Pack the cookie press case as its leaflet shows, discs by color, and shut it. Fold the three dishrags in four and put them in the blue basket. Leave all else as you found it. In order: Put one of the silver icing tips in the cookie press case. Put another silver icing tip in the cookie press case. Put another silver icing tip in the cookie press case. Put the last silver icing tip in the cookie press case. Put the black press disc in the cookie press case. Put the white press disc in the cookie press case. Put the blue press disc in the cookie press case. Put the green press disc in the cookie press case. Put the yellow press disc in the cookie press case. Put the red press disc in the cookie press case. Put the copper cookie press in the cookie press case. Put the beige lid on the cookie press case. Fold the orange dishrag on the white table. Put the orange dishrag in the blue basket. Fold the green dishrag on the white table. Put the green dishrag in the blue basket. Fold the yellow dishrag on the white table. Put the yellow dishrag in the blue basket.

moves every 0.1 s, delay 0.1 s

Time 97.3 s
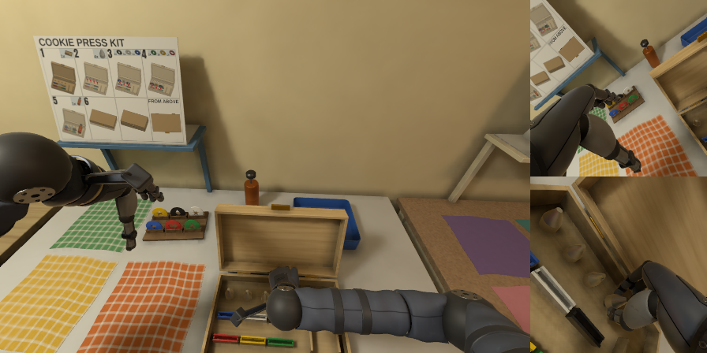C538 R512663325525597505481500598009t515530624i516562625m506545562r490543556l478541551e585608289 L441583325500600500498500400096t515512623i521394624m504394625r488393622l472396602e374575277 E501538

R500505500t502516495
R499505499
R500504499
R500503500
hold
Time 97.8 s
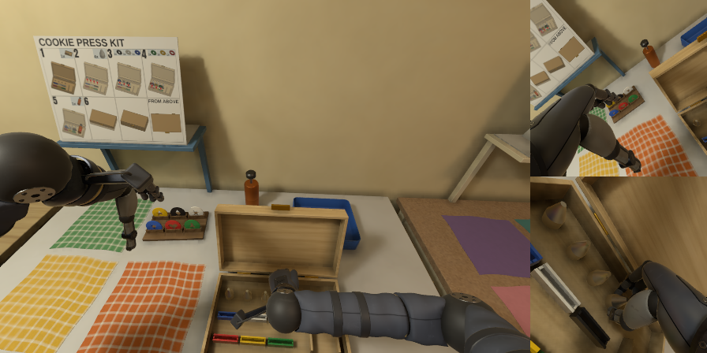C538 R512665325525597505481500598009t515530624i516562625m506545562r490543556l478541551e585609289 L441583325500600500498500400096t515512623i521394624m504394625r488393622l472396602e374575277 E501538

R500502500499500500500
hold
R500500500500500500500
hold
hold
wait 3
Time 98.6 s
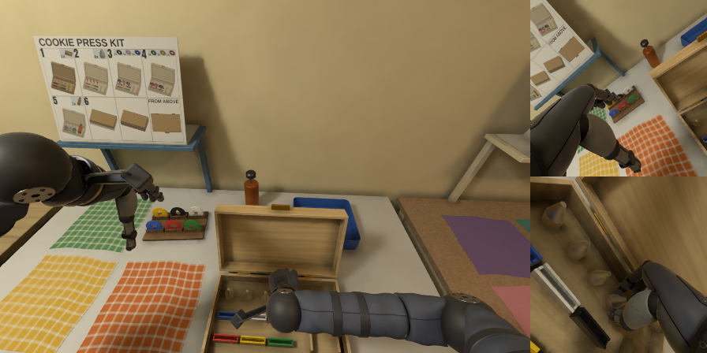C538 R512665325525597505481500598009t515530624i516562625m506545562r490543556l478541551e585609289 L441583325500600500498500400096t515512623i521394624m504394625r488393622l472396602e374575277 E501538

Rt503515496i502486495
Rt501507498i500494498
Rt500499500i500501500
Rt499498500i500502500
Rt500497500i501502500
Rt500496500i500503500
Rt500491500i500509500m500499504r500499502l500499502
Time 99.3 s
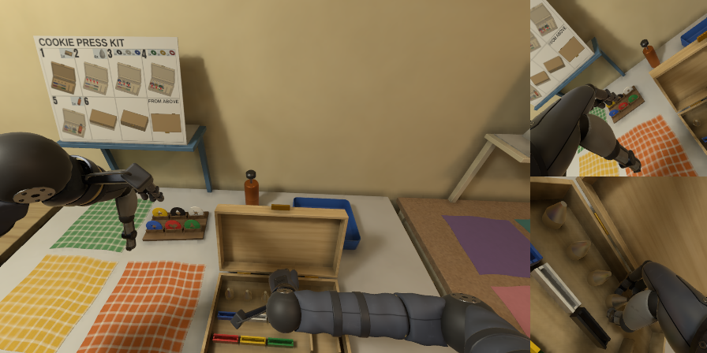C538 R512665325525597505481500598014t515526624i516565625m506545562r490543556l478541551e585609289 L441583325500600500498500400096t515512623i521394624m504394625r488393622l472396602e374575277 E501538

Ri499509500m500498507r500500504l500499503
Rm500499509r500499504l501497504
Rr501497504l501499505
Ri500501500m500501505r500497504
Rm500500503r500499505l500501503
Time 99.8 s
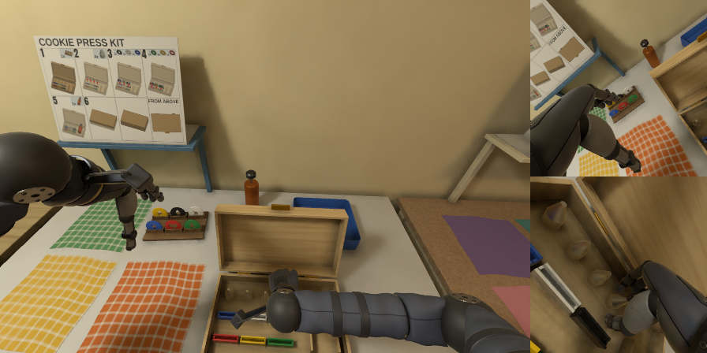C538 R512665325525597505481500598026t515518624i515575625m506543572r490540562l479539557e585609289 L441583325500600500498500400096t515512623i521394624m504394625r488393622l472396602e374575277 E501538

Ri500501500m500500503l500500502
Rm500501503
hold
hold
Rm499501503
